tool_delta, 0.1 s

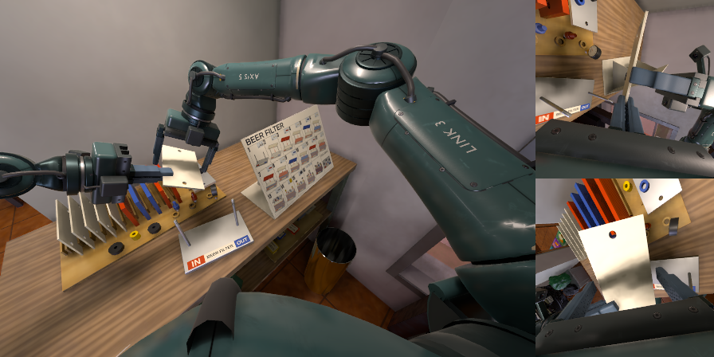R -219 277 366, -46 86 -21, 79 51 35, 104. L -232 265 309, 65 49 58, 46 -86 21, 3. Base. Camera 502, 0 67 74, 100 0 0

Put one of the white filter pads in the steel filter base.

R500500500500500500477 L500500500500500500497
